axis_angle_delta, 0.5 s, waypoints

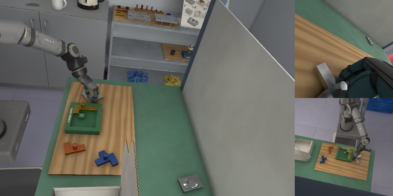R 451 143 38, 0 0 -100, 76 -64 0, 10, tips 13 27 104, 21 49 105, 5 51 105. Camera 471 -629 739, 22 73 -65, 97 -14 18

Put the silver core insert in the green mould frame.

position: -0.7 -2.1 5.7; rotation: 0.30 -0.01 -0.95 5.7; gripper: 0.0; thumb: 0.2 1.7 -0.7; index: -0.2 -0.9 -0.3; middle: 0.0 -0.9 -0.4
